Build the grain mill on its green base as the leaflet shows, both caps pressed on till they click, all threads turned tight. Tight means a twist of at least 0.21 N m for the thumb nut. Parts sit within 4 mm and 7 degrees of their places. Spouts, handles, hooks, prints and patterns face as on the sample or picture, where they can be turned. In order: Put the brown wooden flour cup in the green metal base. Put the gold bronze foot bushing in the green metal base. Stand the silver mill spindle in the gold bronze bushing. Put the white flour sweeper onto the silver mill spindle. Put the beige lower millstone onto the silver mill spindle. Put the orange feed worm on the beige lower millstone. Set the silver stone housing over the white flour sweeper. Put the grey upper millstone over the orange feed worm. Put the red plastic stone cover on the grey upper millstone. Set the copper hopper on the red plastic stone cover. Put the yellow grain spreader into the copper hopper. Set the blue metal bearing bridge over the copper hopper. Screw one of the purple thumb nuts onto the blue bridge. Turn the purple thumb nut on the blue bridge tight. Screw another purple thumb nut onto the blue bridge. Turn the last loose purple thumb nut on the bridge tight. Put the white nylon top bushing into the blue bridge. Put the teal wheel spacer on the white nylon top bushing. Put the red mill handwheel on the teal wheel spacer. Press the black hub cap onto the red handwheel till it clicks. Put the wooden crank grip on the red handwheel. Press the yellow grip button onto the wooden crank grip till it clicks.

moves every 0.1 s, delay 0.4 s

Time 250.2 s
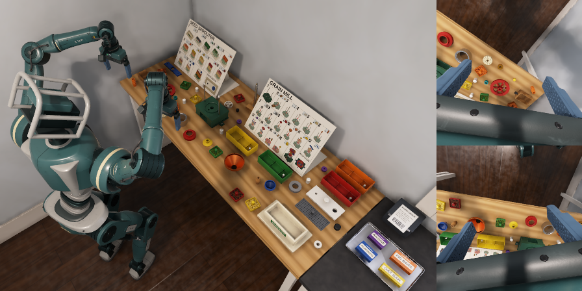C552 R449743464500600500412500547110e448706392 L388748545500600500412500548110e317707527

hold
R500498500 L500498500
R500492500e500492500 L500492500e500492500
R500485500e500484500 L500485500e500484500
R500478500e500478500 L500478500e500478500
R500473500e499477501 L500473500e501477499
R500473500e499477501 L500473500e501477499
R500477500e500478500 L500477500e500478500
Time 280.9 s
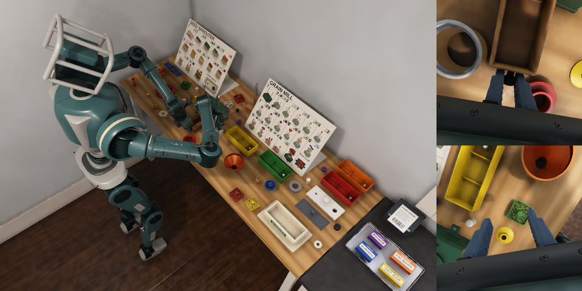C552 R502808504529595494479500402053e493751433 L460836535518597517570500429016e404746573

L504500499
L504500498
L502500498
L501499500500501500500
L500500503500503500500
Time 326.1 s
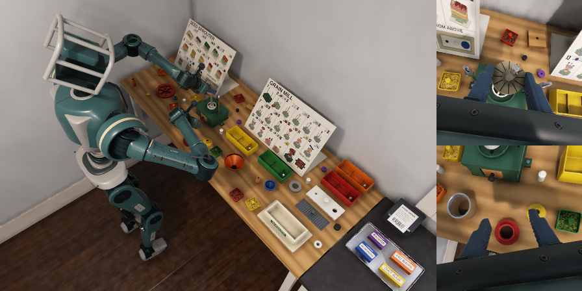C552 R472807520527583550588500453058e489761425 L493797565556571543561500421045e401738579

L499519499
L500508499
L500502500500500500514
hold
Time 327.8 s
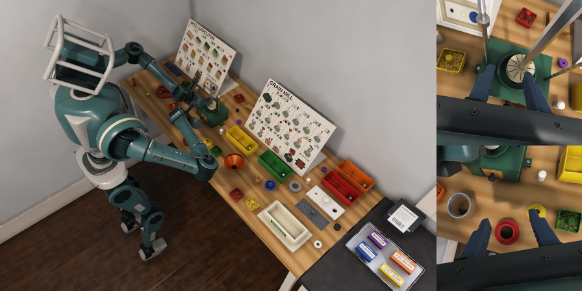C552 R472807520527583550588500453058e489761425 L482812565550571550571499429040e399745580

L435508540500462500500
L435507539500462501500
L435507537500462501500
L436507536500463501500
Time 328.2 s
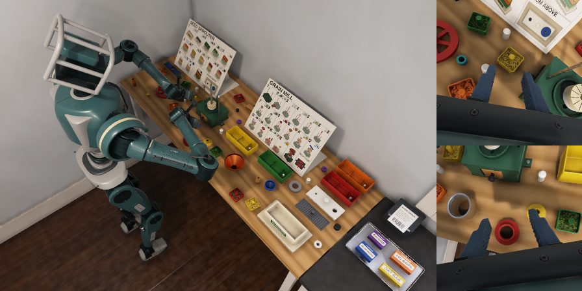C552 R472807520527583550588500453058e489761425 L454814583516571569598499478040e387749589

L436507535500463500500
L437506535500463500500
L438506533500464500500e466500510
L441506532500465501500
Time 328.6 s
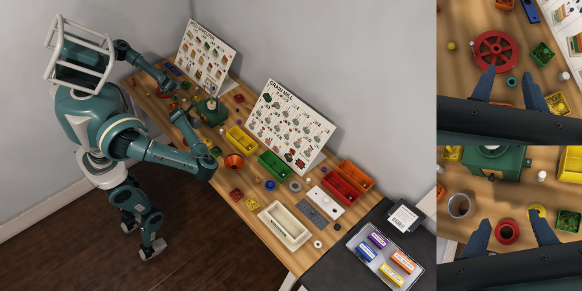C552 R472807520527583550588500453058e489761425 L431817597483571568597499525040e378751593

L445505530500466500500
L457504523500473500500
L470503515500482500500
L486502507500491500500
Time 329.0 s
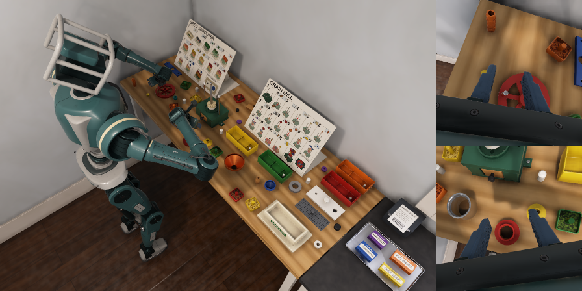C552 R472807520527583550588500453058e489761425 L404820612451571550571499570040e363753598

L496501503
L500500501
hold
L499501500
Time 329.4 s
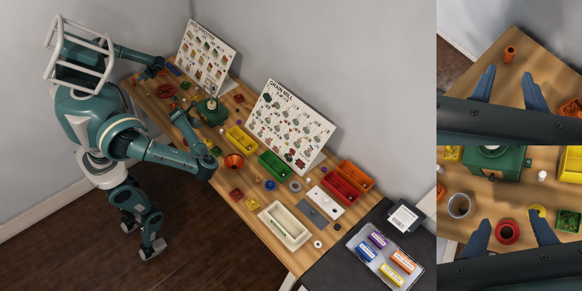C552 R472807520527583550588500453058e489761425 L385821622435571526537500593040e352753600

L494506502
L488513504
L481520507
L479522508
L482519507500501501500
